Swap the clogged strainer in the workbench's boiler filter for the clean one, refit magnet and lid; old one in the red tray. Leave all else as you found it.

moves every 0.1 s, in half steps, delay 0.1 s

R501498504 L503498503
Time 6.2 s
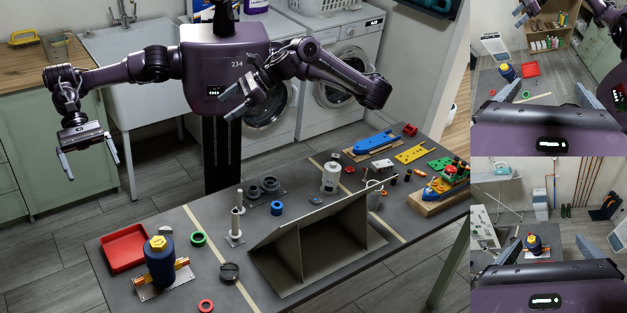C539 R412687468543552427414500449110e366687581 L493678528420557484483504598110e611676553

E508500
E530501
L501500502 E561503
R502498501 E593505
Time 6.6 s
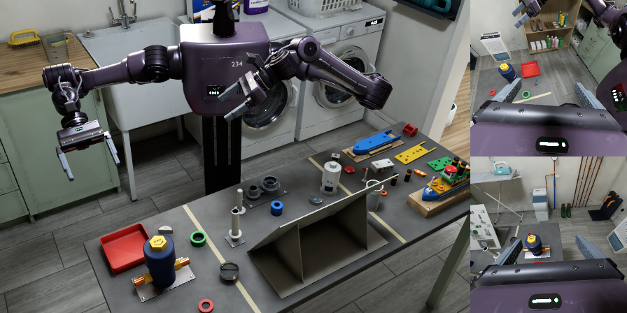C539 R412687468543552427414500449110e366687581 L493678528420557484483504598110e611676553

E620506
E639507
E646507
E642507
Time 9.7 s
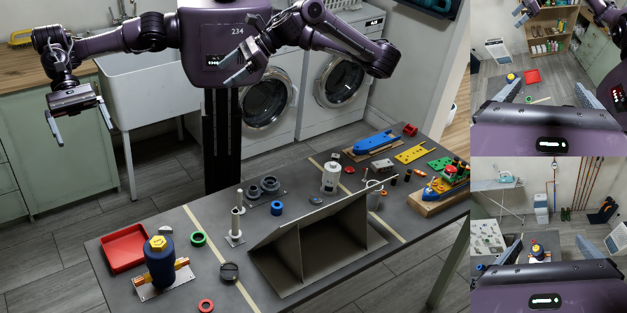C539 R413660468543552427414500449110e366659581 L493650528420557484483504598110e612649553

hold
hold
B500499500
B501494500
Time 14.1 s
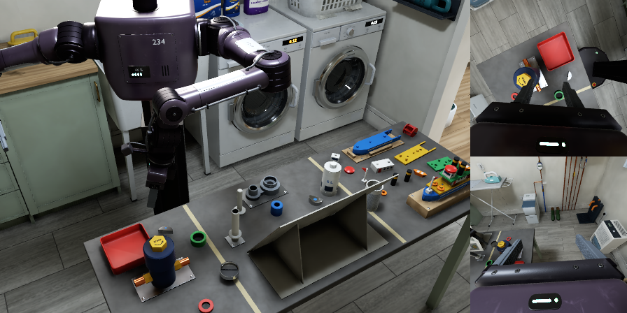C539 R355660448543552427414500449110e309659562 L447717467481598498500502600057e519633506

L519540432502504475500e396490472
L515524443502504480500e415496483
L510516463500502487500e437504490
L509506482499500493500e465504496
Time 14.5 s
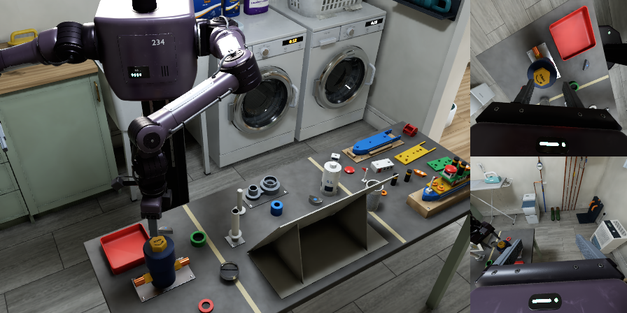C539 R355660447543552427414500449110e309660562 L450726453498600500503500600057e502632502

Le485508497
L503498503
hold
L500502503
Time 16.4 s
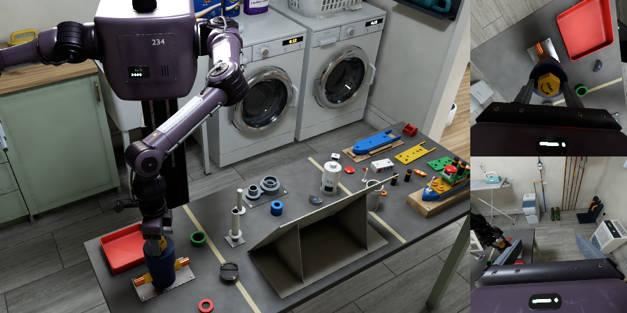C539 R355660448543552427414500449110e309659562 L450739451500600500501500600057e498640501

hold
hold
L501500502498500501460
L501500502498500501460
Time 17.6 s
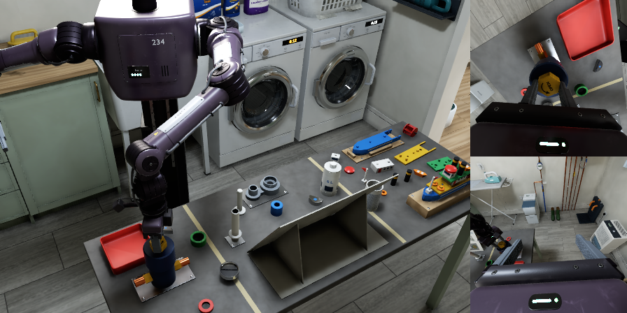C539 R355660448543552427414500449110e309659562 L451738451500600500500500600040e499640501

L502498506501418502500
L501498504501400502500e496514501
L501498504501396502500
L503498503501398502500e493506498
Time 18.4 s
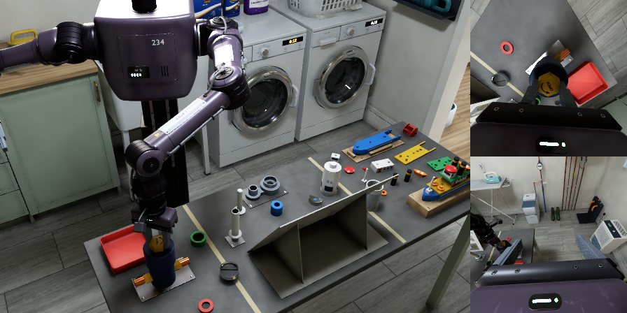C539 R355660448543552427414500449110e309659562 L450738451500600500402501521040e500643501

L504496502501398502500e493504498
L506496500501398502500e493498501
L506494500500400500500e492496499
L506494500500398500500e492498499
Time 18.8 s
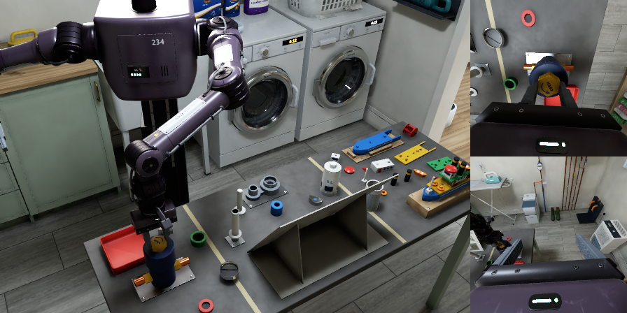C539 R355660448543552427414500449110e309660561 L450738451500600500421500439040e499642501

L507494502500398500500e494498500
L507494502500398500500e494500500
L507494502500398500500e494500500
Re500492500 L508494504500398500500e497496500
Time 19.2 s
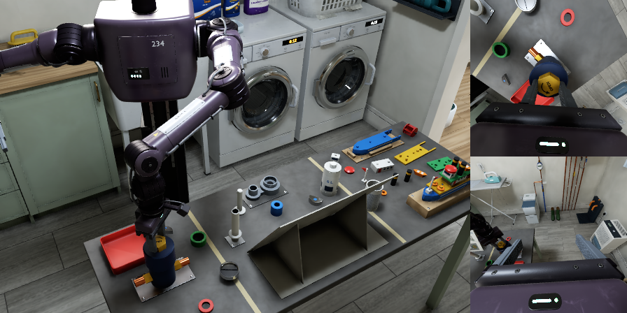C539 R355660447543552427414500449110e308661561 L450738451500600500486500401040e499642501

L508494504500400500500e496502501
L508492504500400500500e493498498
L508492504500398500500e494502500
L507492505500398500500e494500500
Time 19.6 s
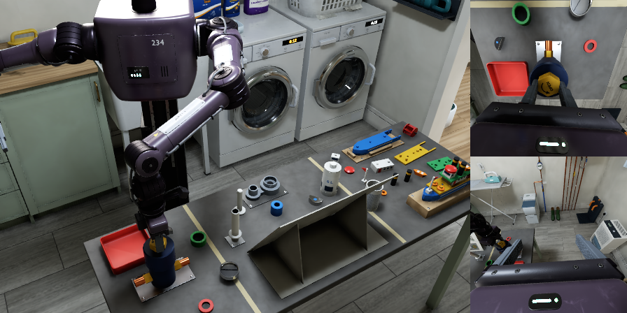C539 R355660447543552427414500449110e309660562 L450738451500600500558500419040e499642501

L507492505500398500500e493500498
L507492505500398500500e493496501
L505492506500398500500e493496501
L505490506500400500500e496510498
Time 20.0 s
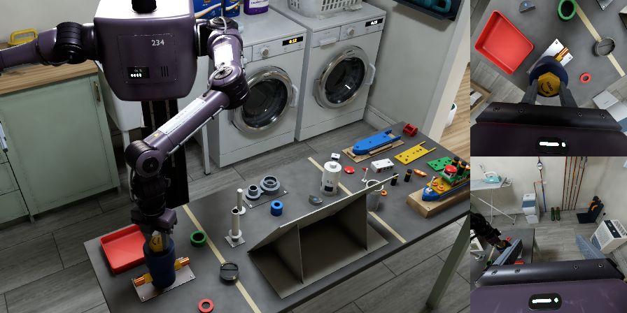C539 R355660447543552427414500449110e309660562 L450738450500600500596500473040e499642501

L505490506500406500500e497514500
L505490506500442500500e497508503
L505490506500480500500
hold
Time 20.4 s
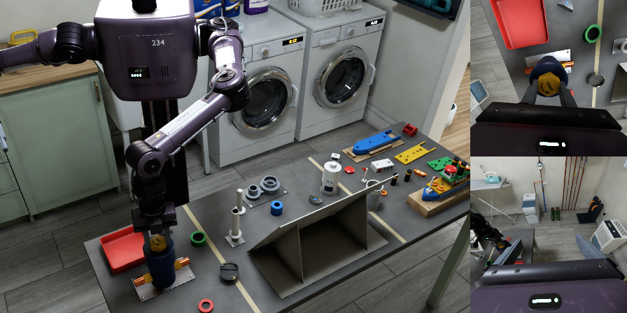C539 R355660447543552427414500449110e309660562 L450738450500600500596500527040e500644501

hold
L504490507500500500518
hold
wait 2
L503496503
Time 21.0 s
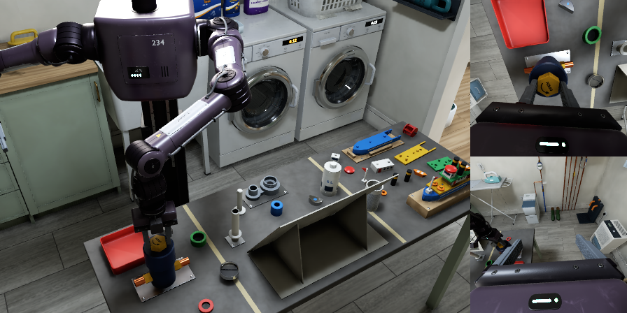C539 R355660447543552427414500449110e309660562 L451737451500600500596500528052e501644501

hold
L500502500500508500500
L501500502500546500500
L503498503500586500500
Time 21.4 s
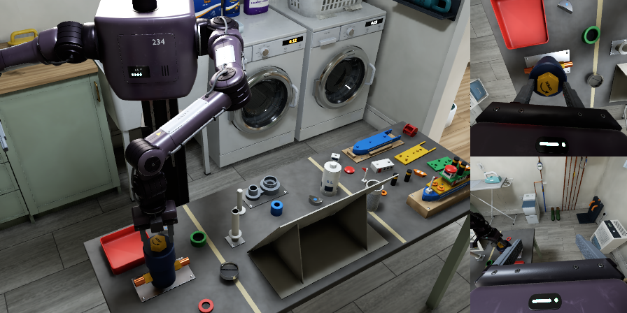C539 R355660447543552427414500449110e309659562 L451737451500600500598500521058e500643501

L501498504500602500500
L501498504500606500500e482476500
L501500504500606500500
L503500503500604500500
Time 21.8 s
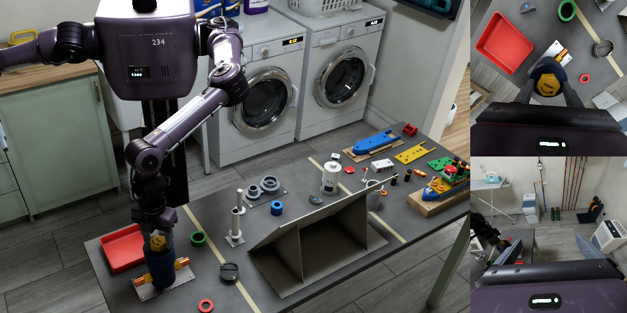C539 R355660448543552427414500449110e309659562 L450737451500600500589500455058e498639501

L503500503500606500500e484474500
L503498503498606501500
L503498503498604501500
L503498503500606500500
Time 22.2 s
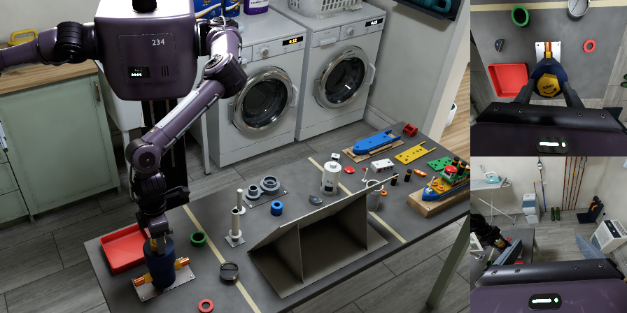C539 R355660448543552427414500449110e309659562 L450737451500600500521500402058e496632501

L501498502500606500500e487496500
L500500503500606500500e496512498
L503500503500606500500e494506500
L503500503500606500500e494502500
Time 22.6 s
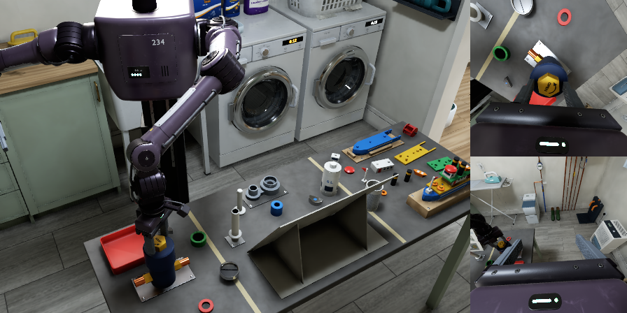C539 R355660448543552427414500449110e309659562 L450737451500600500444500417058e495631501

L501498504498606501500e494504500
L501498504498604501500e494504500
L503500503500606500500e494504500
L501500502500606500500e492504499
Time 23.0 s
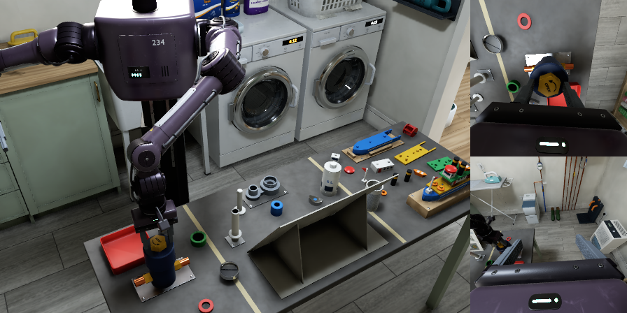C539 R355660448543552427414500449110e309660562 L450737451500600500401500483058e495631501

L501500502500606500500e494504500
L503500503498606501500e494504500
L503498503498606501500e494502500
L503498503500606500500e494502500
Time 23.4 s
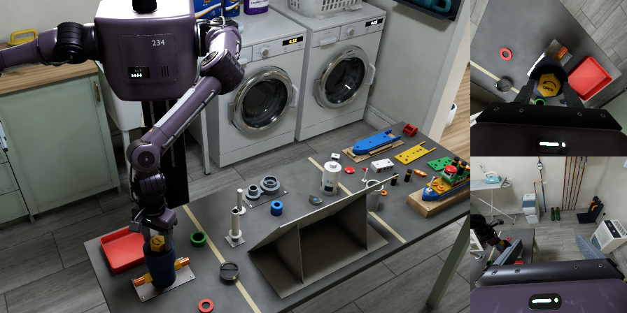C539 R355660448543552427414500449110e309659562 L450738451500600500420500560058e495631501

L501500504500606500500e492506499
L501500504500606500500e496510498
L503498503500606500500
L504500502498598501500e490498501
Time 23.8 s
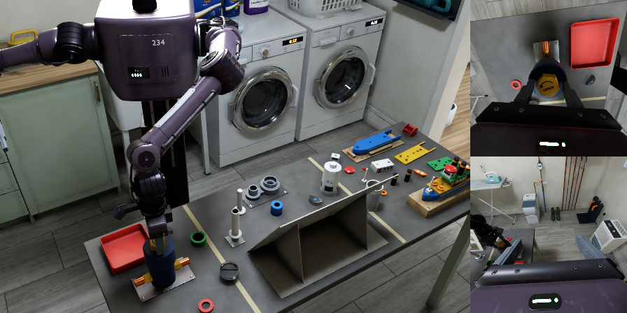C539 R355660448543552427414500449110e309659562 L450738451500600500488500599058e494631501

L501500502498560501500
L501498502500520500500
hold
L503498503500500500500
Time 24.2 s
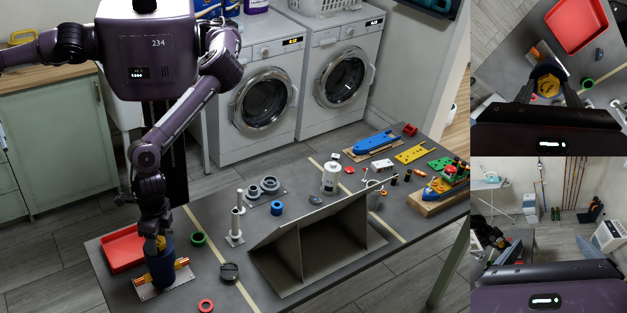C539 R355660448543552427414500449110e309660561 L450738451500600500525500597058e494631501

hold
L503498503500500500460
L503498503500500500460
L501498504500500500460
hold
L503498503498500501460
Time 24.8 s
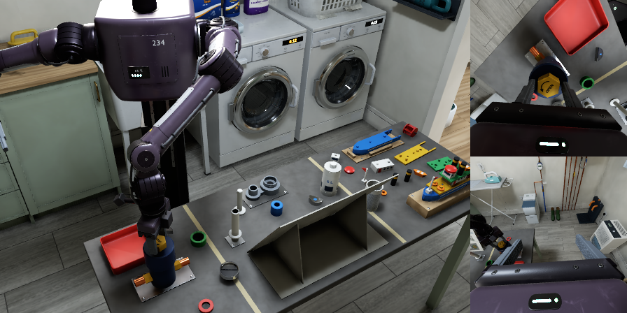C539 R355660448543552427414500449110e309660561 L450738451500600500525500597041e494630501

L504500505500500500490
L503500503500492500490
L503498503500454500490
L503498503500416500500
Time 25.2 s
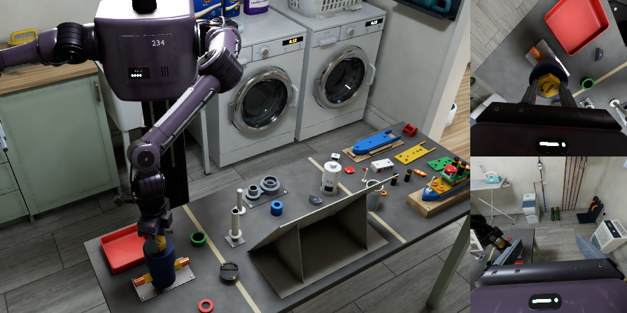C539 R355660448543552427414500449110e309660561 L450738451500600500518500598040e494632501

L503498503500398500500
L503498503500394500500
L503498503500394500500
L503496503500394500500
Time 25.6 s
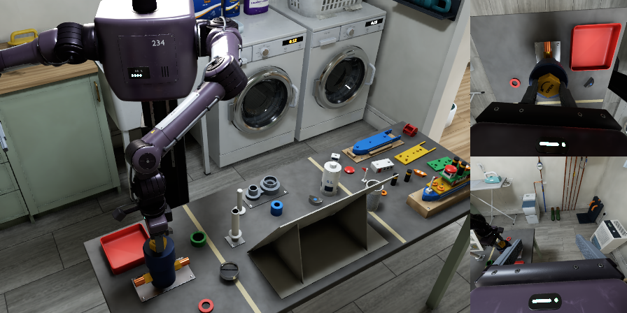C539 R355660448543552427414500449110e309660561 L450738451500600500445500583040e498638501

L503496503500394500500
L504496505500394500500
L504496505500394500500e496512498
L503496503500394500500e490498501
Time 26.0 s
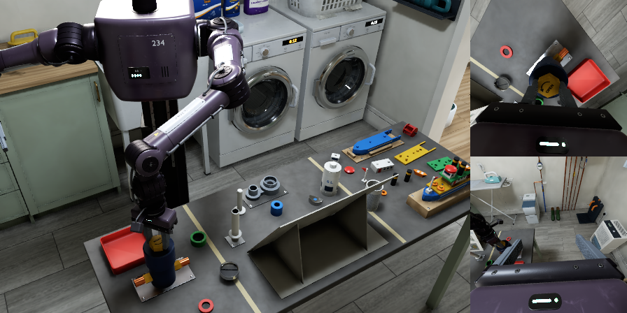C539 R355660447543552427414500449110e309660562 L450738451500600500402500517040e499643501

L503496503500396500500e489496499
L501494504500396500500e492504499
L501494504500394500500e492502499
L503494503500394500500e490496501
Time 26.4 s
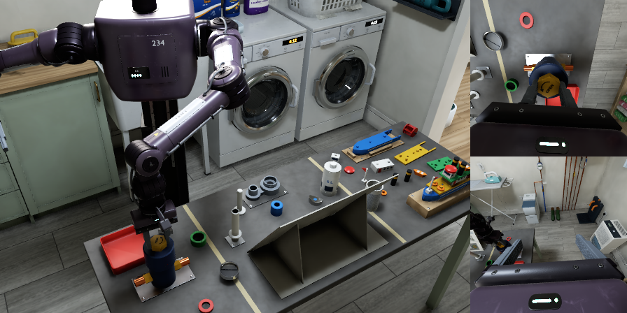C539 R355660448543552427414500449110e309660562 L450738451500600500413500450040e499643501

L503494503500394500500e490498501
L503494503500394500500e492498499
Re499496496 L503494503500394500500e494498500
L503494503500394500500e492500499
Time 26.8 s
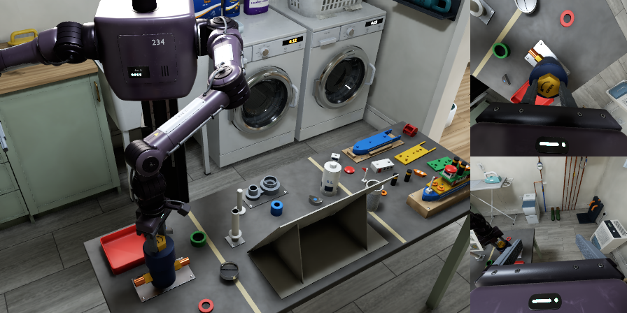C539 R355660448543552427414500449110e309660561 L450738451500600500486500401040e499642501

L503492503500394500500e492498499
L503492503500394500500e492500499
L503492503500394500500e493502501
L503492503500394500500e492498499
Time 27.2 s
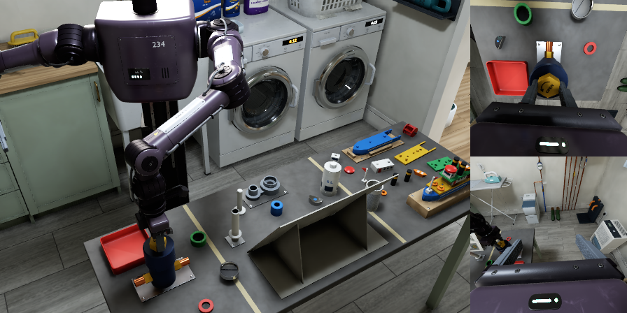C539 R355660447543552427414500449110e309659562 L450737451500600500562500421040e499642501

L503492503500394500500e493498498
Re499492498 L503492503500394500500e500504500
L503490503500394500500e498512504
L503490503500400500500e496518501
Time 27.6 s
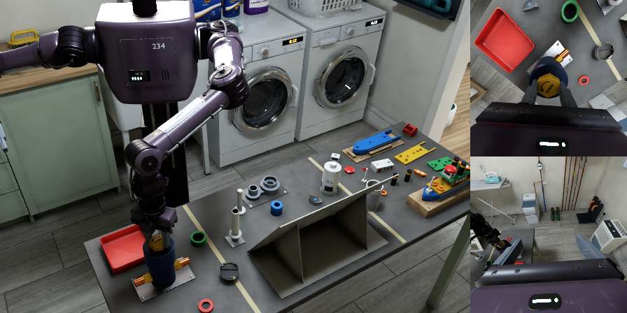C539 R355660447543552427414500449110e308659562 L450737451500600500599500490040e500643501

L503490503500438500500e493512501
hold
L503492503500496500500
hold
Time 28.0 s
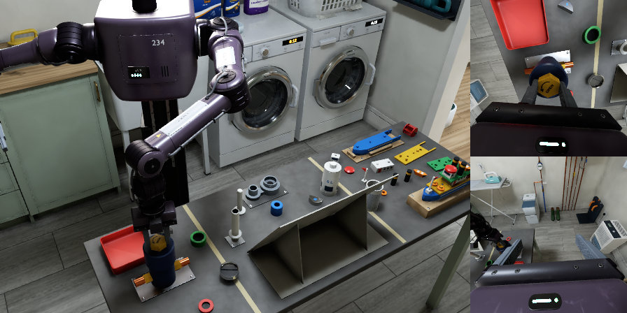C539 R355660447543552427414500449110e309659562 L450737451500600500596500527040e500645501

hold
L503492503500500500518
hold
hold
hold
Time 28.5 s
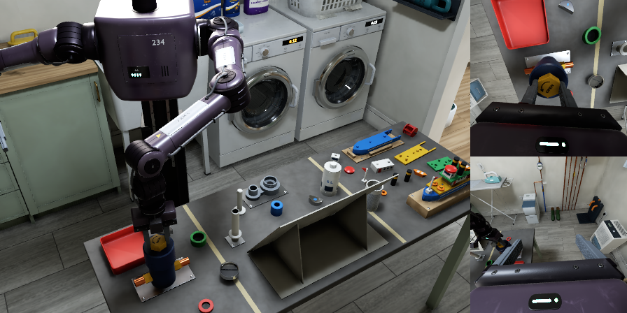C539 R355660448543552427414500449110e309659562 L450737451500600500596500528041e500645501

hold
hold
L501500504500508500500
L501500504500546500500
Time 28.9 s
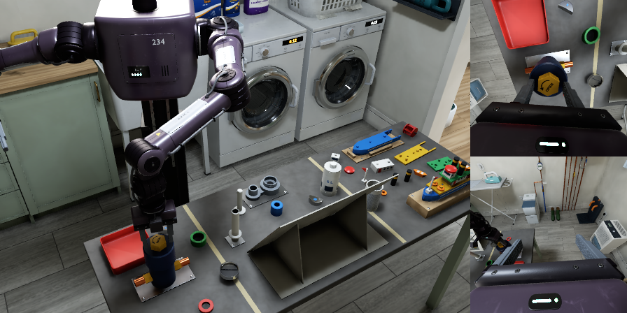C539 R355660448543552427414500449110e309659562 L450736451500600500597500525058e500644501

L501500504500586500500
L504500505500602500500e487476497
L503498503498604501500
L501498504500606500500
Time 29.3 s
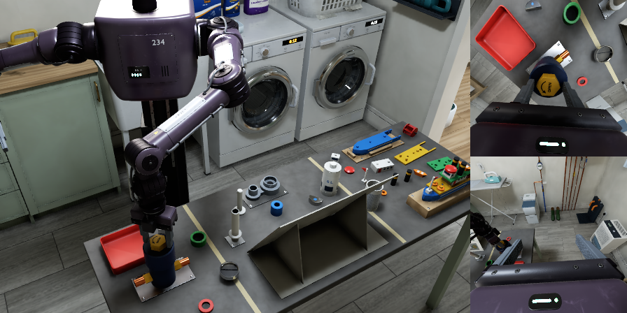C539 R355660448543552427414500449110e309659562 L450737451500600500594500465058e499641501

L503500503500606500500
L501500502500606500500e482472500
L503500503500606500500
L501498504500606500500
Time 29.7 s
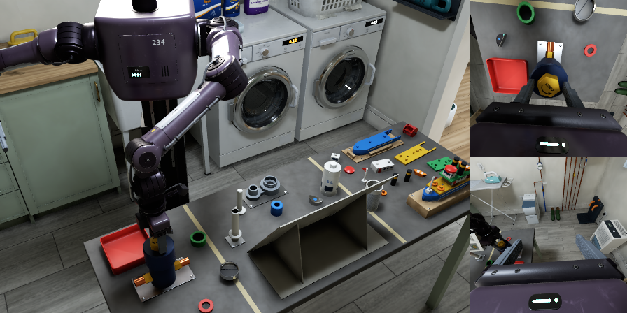C539 R355660448543552427414500449110e309659562 L450737451500600500539500408058e497635501

L503498503500604500500
L503498503498604501500e490492501
L503498503498606501500e494502500
L503500503500606500500e494504500
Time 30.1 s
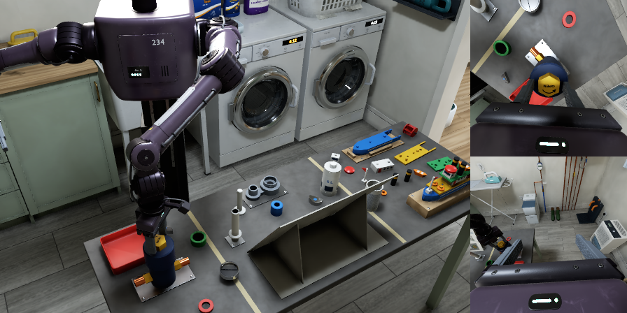C539 R355660448543552427414500449110e308659562 L450737451500600500461500408058e495631501

L503500503500606500500e492504499
L501498502500606500500e494504500
L501498502498606501500e494504500
L501500504498606501500e494504500
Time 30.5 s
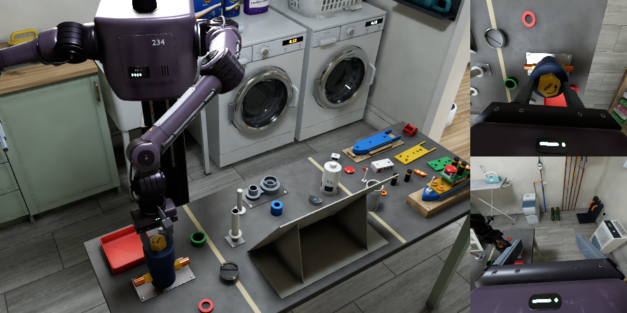C539 R355660448543552427414500449110e309659562 L450737451500600500403500474058e495631501

L504498505500606500500e494502500
L503498503500606500500e492504499
L501500502500604500500e494504500
L501500502498604501500e494504500
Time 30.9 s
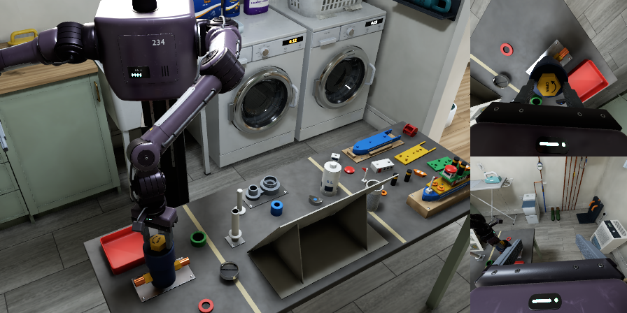C539 R355660448543552427414500449110e308659562 L450737451500600500409500543058e495631501

L503498503498606501500e494502500
L503498503500606500500e494504500
L503498503500606500500e492504499
L501500504500606500500e494504500
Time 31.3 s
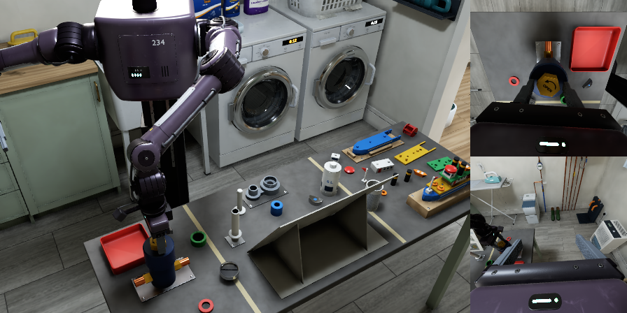C539 R355660448543552427414500449110e308659562 L450737451500600500468500595058e495631501

L501500502498598501500e499510498
L503500503500562500500
L503498503500522500500
hold
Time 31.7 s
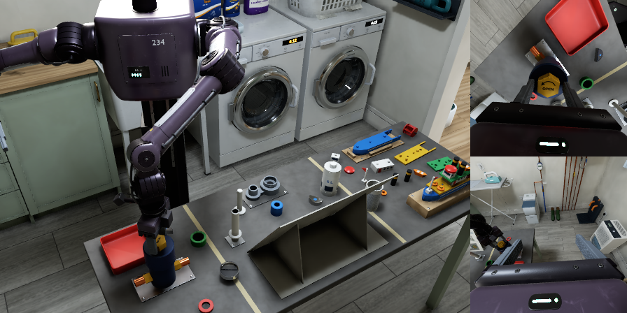C539 R355660448543552427414500449110e308659562 L450737451500600500525500597058e494631501

hold
L503498503500498500460
L503498503500500500460
L503498503500500500460
hold
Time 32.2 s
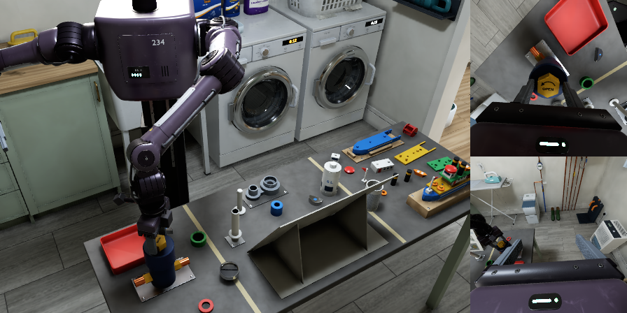C539 R355660448543552427414500449110e308659562 L450737451500600500525500597050e495631501

L503498503500500500460
L503498503500500500490
L503498503500492500490
L503498503500456500490
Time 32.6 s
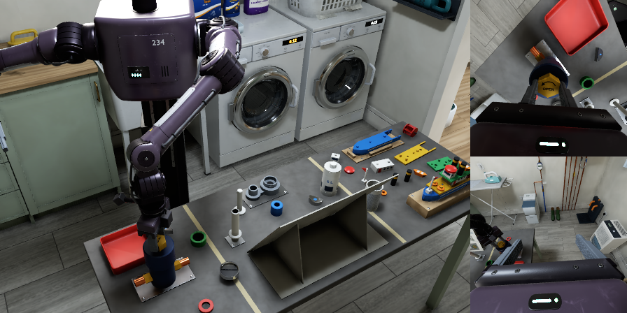C539 R355660448543552427414500449110e308659562 L450737451500600500524500597040e495631501

L503498503500416500500
L503498503500396500500
L503496503500394500500
L503496503500396500500
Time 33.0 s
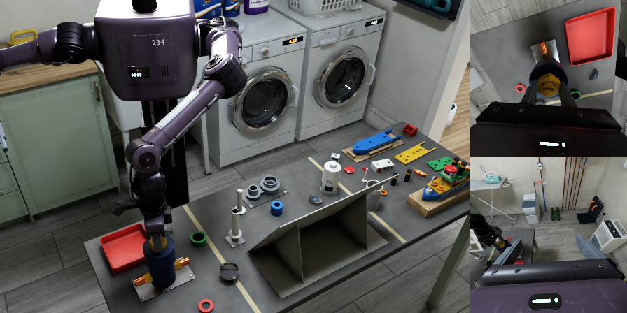C539 R355660448543552427414500449110e308659562 L450737451500600500462500593040e498637501

L503496503500394500500
L503496503500394500500
L503496503500394500500e496518498
L503496503500394500500e493506501
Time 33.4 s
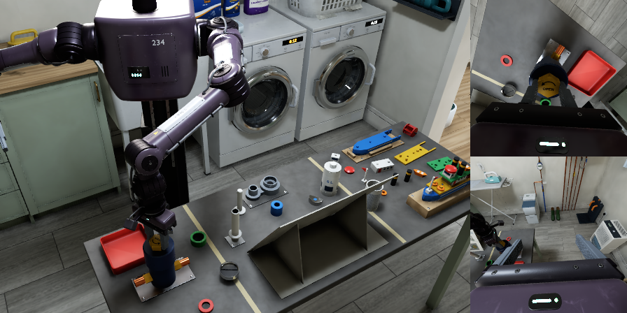C539 R355660448543552427414500449110e308659562 L450737451500600500411500547040e499641501

L503496503500394500500e490500498
L503494503500394500500e490498498
L503494503500394500500e492500499
L503494503500394500500e492500499
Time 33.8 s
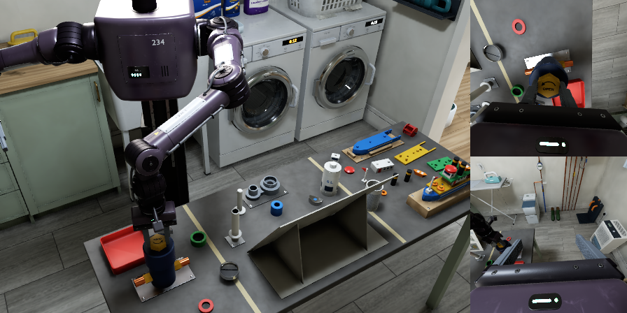C539 R355660448543552427414500449110e308659562 L450737451500600500409500459040e499642501

L503494503500394500500e492498499
L503494503500394500500e492498499
Re500494497 L503494503500394500500e492500499
L503492503500394500500e492500499
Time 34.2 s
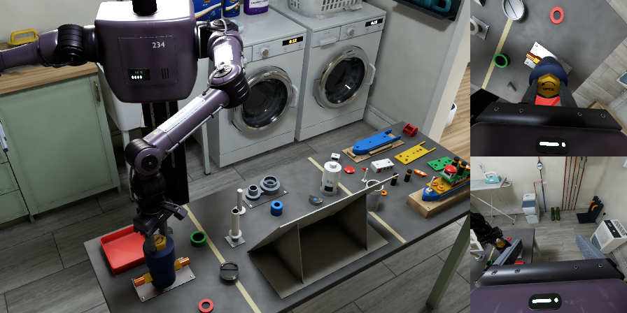C539 R355660448543552427414500449110e308660561 L450737451500600500466500406040e499642501

L503492503500394500500e493500498
Re499496498 L503492503500394500500e494500500
L503492503500394500500e492498499
L503492503500392500500e494496500
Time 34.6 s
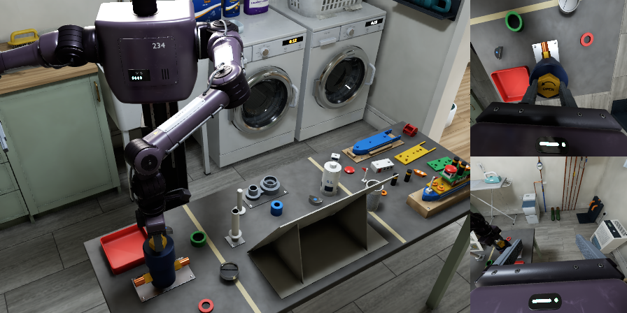C539 R355660448543552427414500449110e308660561 L450737451500600500535500406040e499642501

Re500498497 L503492503500394500500e497500500
L503492503500396500500e492500499
L503490503500394500500e493506501
L503490503500394500500e496518501
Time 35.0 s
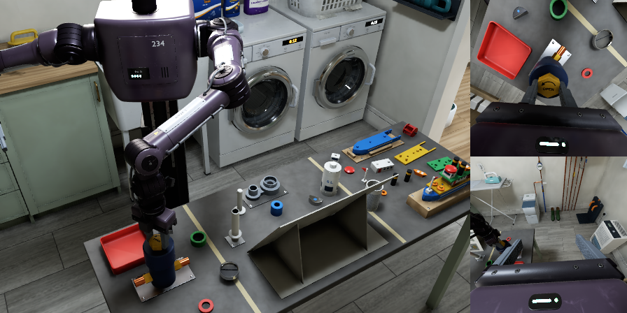C539 R355660447543552427414500449110e309659562 L450737451500600500592500461040e499641501

L503490503500400500500e498522501
L503490503500438500500e496512501
Le492500499
hold
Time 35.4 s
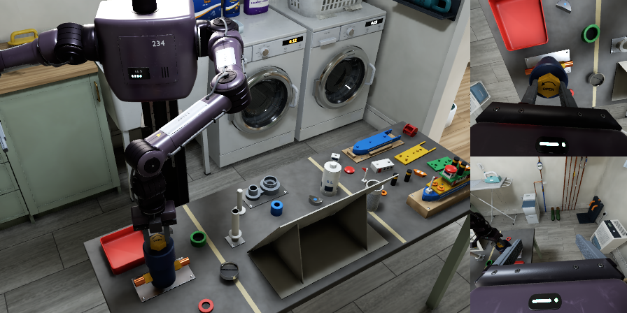C539 R355660447543552427414500449110e309660562 L450737451500600500597500526040e500645501

hold
L503490503500500500518
hold
hold
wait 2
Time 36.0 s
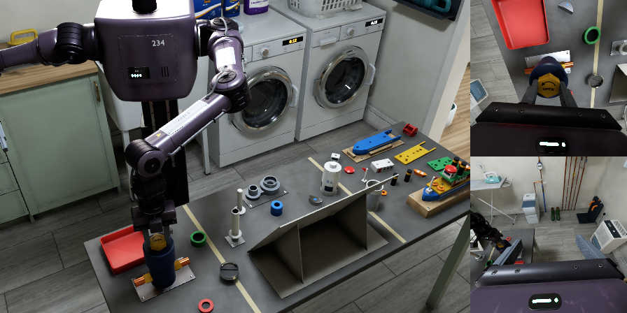C539 R355660448543552427414500449110e309659562 L450736451500600500596500527047e500644501

hold
L502504506500508500500
L501502504500542500500
L503500503500580500500e486478496
